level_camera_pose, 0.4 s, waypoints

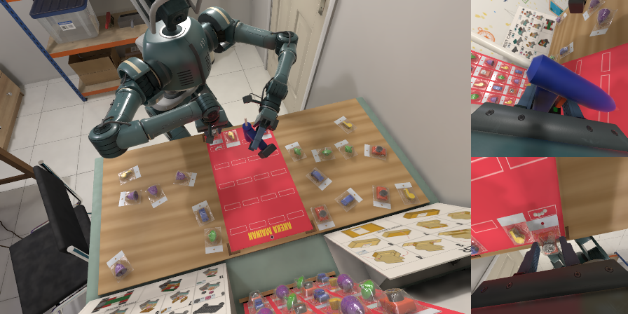R -124 755 571, -6 97 24, -97 1 -25, 40. L 29 668 440, -41 37 -83, -15 87 46, 44. Base. Camera 1661, -4 86 51, 100 5 0
R469689393494597524403501475040 L507667360459537417485587546044 B500500500

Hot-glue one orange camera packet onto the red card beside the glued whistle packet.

R469697392495597524403501475038 L507667360459537417485587546041
